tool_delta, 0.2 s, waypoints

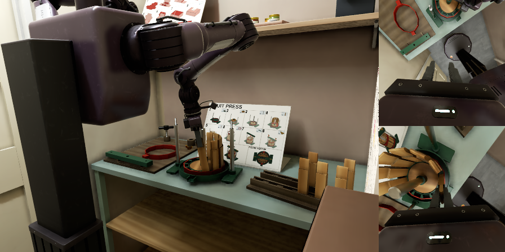R 25 329 1048, 15 99 1, 5 1 -100, 8. L -221 16 1068, 0 100 0, 31 0 -95, 34. Base. Camera 495, -1 23 97, 100 5 0

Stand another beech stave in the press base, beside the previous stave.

R514500508499486500492 L500501500 B500500500
